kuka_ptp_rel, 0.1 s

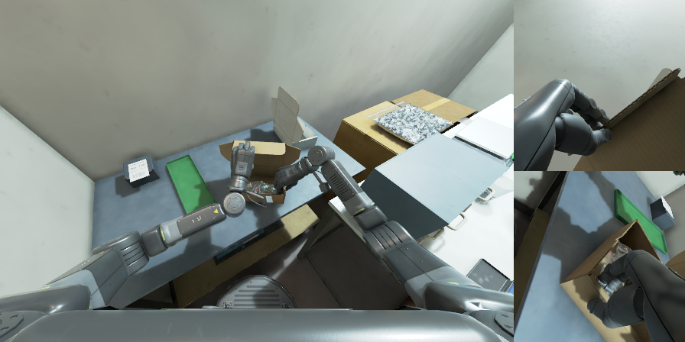R joints 35 22 -32 81 67 -82 -77, 477 -116 58, 18 0 -98, -18 98 -3, 4, tips 17 38 124, 21 59 124, 5 55 125, -12 52 121, -28 56 110. L joints 32 23 -67 99 -71 -56 94, 541 24 221, 94 -9 -34, -33 14 -94, 1, tips 16 -38 125, 22 -55 127, 5 -53 125, -13 -51 122, -27 -52 110. Torso joints 395. Base. Head 0 50. Camera 68 -1 663, 64 0 -77, 0 -100 0

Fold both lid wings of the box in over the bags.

R: GRIP(0.0)
R: SET_middle({middle_x 0.0, middle_y -1.3, middle_z -1.3})
L: PTP_REL {A1 -0.19, A2 0.21, A3 0.03, A4 0.23, A5 0.18, A6 -0.02, A7 -0.10}
L: GRIP(0.0)
